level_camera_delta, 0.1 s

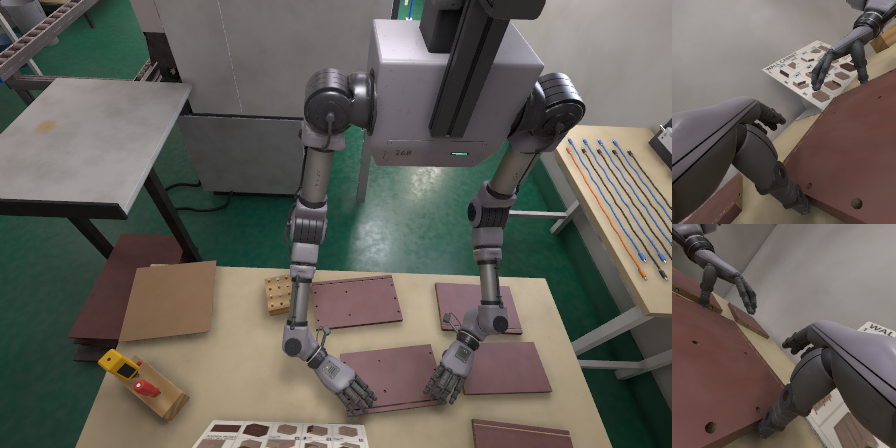R 91 1046 207, 47 80 -38, 63 -60 -49, 96, tips 13 -15 122, 26 105 124, 5 106 125, -16 106 122, -40 102 103. L 321 1046 235, -37 80 -48, 50 60 62, 96, tips 13 15 122, 26 -105 124, 5 -106 125, -16 -106 122, -40 -102 103. Base. Camera 1855, 3 79 61, 100 -3 0

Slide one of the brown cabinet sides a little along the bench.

R502500500499502498494t506507503 L496501496499502502495t508493503i500500500m500500500 B500500500
